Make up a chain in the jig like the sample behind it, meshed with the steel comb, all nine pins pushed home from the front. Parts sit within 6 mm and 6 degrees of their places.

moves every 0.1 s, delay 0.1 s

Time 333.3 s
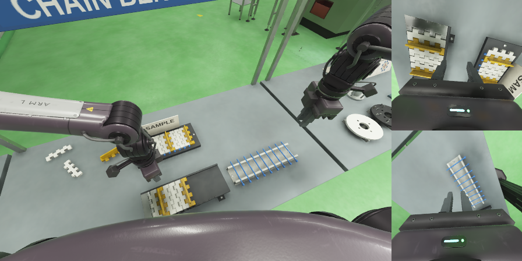C555 R591606331500600499491500400019e622526266 L459638299501600500448501586050e393538285

L443503514500493500500e468501460
L443505513501493500500
L444508511500493501500
L444510510500493501500
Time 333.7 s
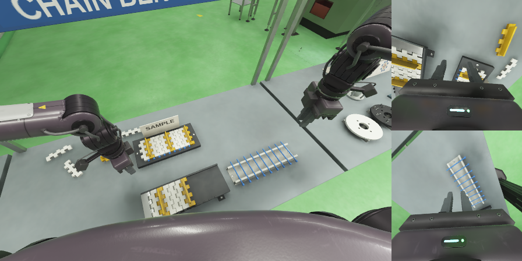C555 R591607331500600500491500400019e622527266 L434640305501600500439500580050e378539267

L444511510500493500500
L443512509500493500500
L443512508500493501500
L443511508501493501500e494513484
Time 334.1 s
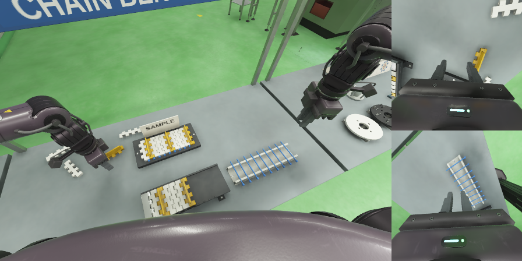C555 R591607331500600500491500400019e622527266 L409645310501600500431501573050e372544254

L443511507501493501500
L443511505500493500500
L448510505500493500500
L454511503500494501500
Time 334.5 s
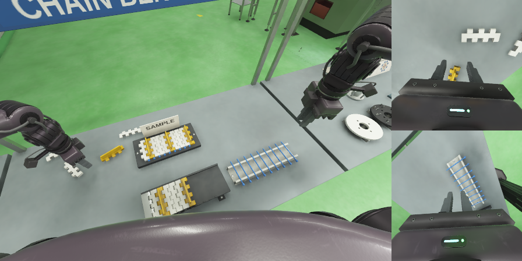C555 R591606332500600500491500400019e623526266 L384650314501600500424501565050e370548248

L466508502501496501500
L481504501
L492501500500499500500
hold
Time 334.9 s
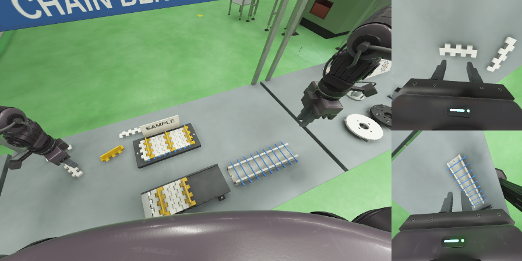C555 R592606331501600500491500400019e623526266 L368654315500600500420500560050e371549249

hold
hold
hold
hold
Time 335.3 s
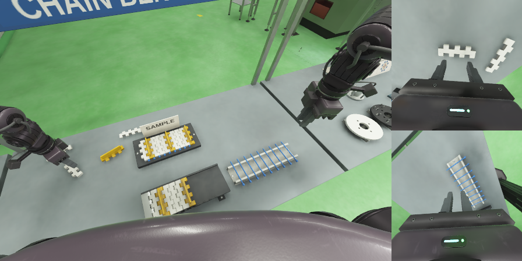C555 R591606331500600500491500400019e623526266 L367654315500600500419500559050e371549250

hold
L502499499
hold
hold
L501499499
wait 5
L499502497500499501500
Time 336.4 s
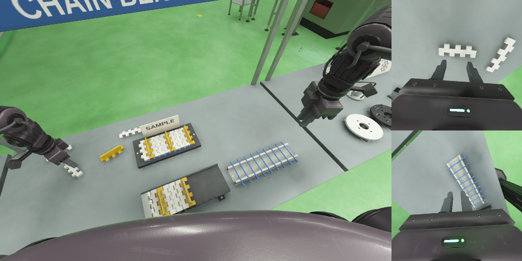C555 R591606331500600500491500400019e623526266 L368654315500600500419500559050e371549250

L498505496
L498510496
L499515498
L500517499
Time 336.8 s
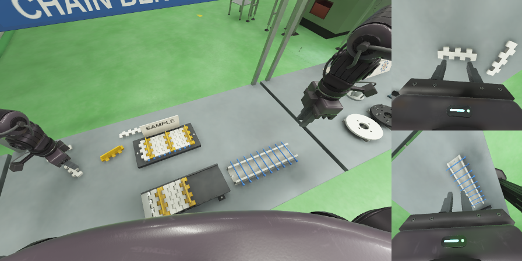C555 R591606331500600500491500400019e623526266 L367658314500600500419500558050e371550250

L500516499
L501512499
L501506499
L500502499
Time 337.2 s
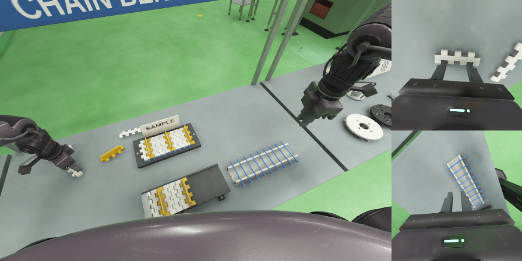C555 R591606331500600500491500400019e623526266 L367664314500600500419500558050e372552253

hold
hold
L501499499501500500484
hold
hold
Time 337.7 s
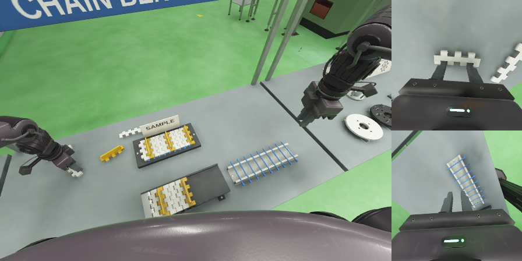C555 R591606331500600500491500400019e623526266 L367665314500600500419500558050e372552253

hold
hold
hold
hold
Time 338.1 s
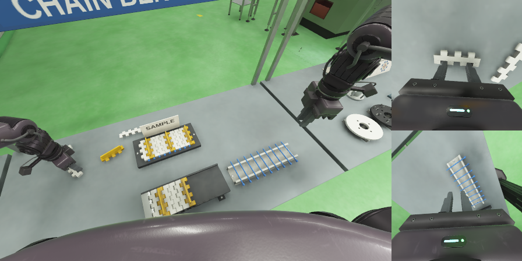C555 R591606331500600500491500400019e623526266 L367665314500600501419499558044e372552253

hold
L504497499
L509493498500501500500
L522488497499502500500
L536484495499504500500
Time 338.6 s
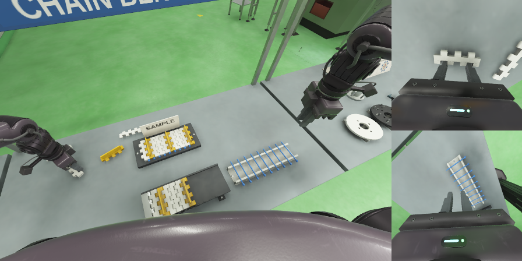C555 R592606331501600500491500400019e623526266 L370663314500600500419499559044e372551252

L548481493500506500500
L554480492500506499500
L556481491499506499500
L557481492499507499500
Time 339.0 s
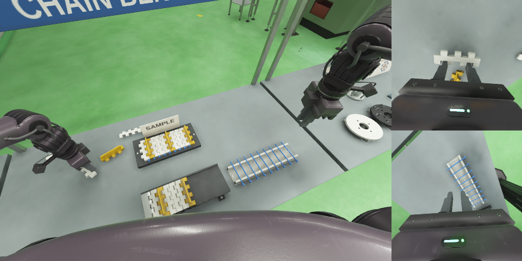C555 R591606331500600500491500400019e623526266 L391655311500600500425500566044e371550249

Re499499502 L557481491499507499500e505493518
L557481491499507499500
L556481490500507500500
L556481489500506500500
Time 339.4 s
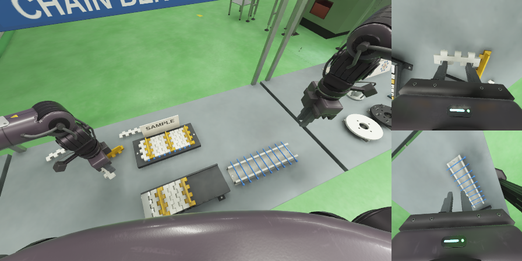C555 R591606332500600500491500400019e622527266 L417647307501600499432501574044e372548255

L556481489499506499500
L556482489499507499500e522491539
L555482489499507499500e527486541
L555482489499506499500e532482541
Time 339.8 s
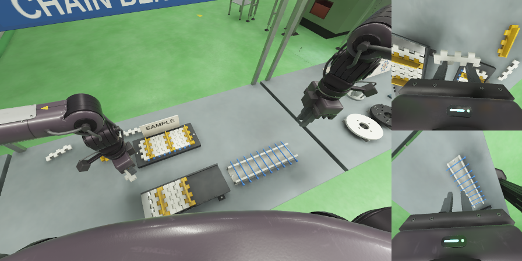C555 R591606331500600500491500400019e622526266 L442638303501600498440502580044e379544270

L556486488500506499500e537486541
L555492487500507499500e544486540
L555496487499507499500e550486538
L554500488499507499500e552494533
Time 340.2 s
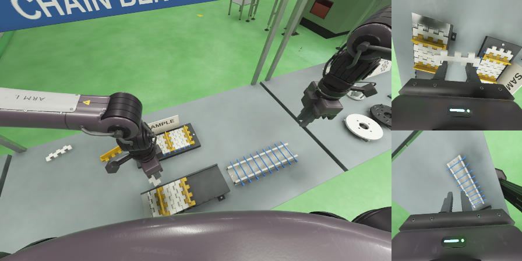C555 R591607331500600500491500400019e622527266 L467634298501600498449503586044e396538288

L555506486499507499500
L554512486500506499500
L551519486500506499500
L546525487500506499500
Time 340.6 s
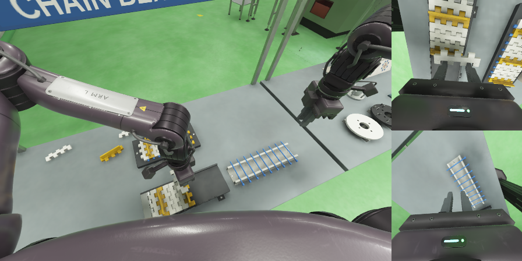C555 R591606331500600500491500400019e622526266 L491637292501600496457504590044e420538301

L533527490500504499500
L520525494500502499500
L508517497
L501508498500501500500
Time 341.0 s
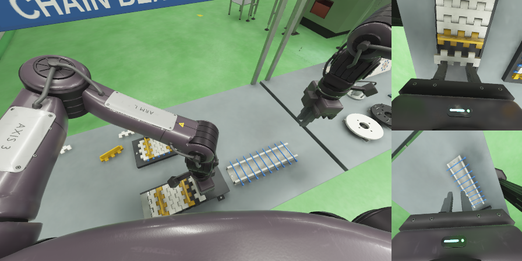C555 R591606331500600500491500400019e621526266 L504649289501600495462505592044e437547305

L499503499
hold
hold
hold
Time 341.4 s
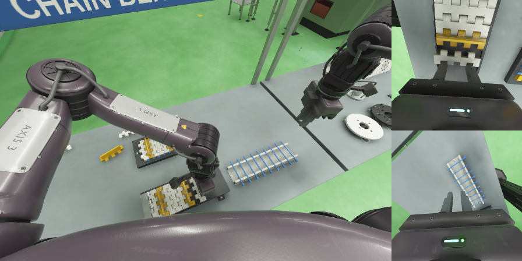C555 R591606331500600500491500400019e622526266 L505650289501600495463505593044e439549306

hold
hold
L498499499
L497499499
hold
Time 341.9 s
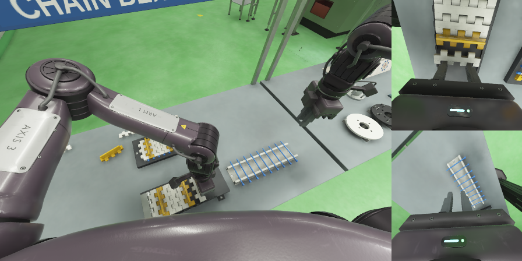C555 R591606331500600500491500400019e622526266 L504650289501600495463505593044e438549306

hold
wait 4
L499501499
L498502500
L498503501501499500500
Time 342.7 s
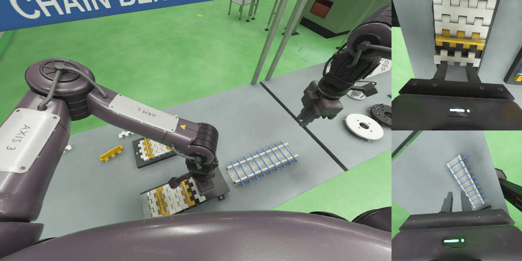C555 R591606331500600500491500400019e622526266 L504651289501600495463505593044e438549306

L498504501
L498504499502500500500
L498504499504500501500
L497503499504500501500
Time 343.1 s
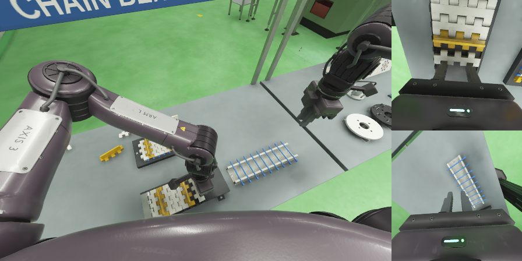C555 R591606331500600500491500400019e622526266 L503652289501600498462502593044e438550306

L496501498
L493500497
L492500496
L493500497
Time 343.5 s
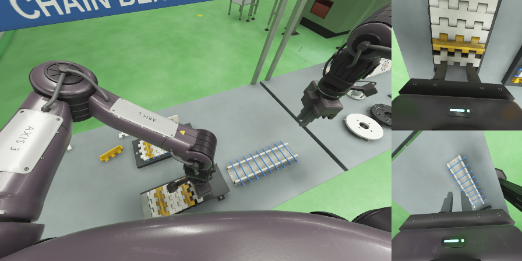C555 R591606331500600500491500400019e621526266 L501653289500600500462500593044e438550306

L495500497
hold
hold
L499499499
L499499499500500500500
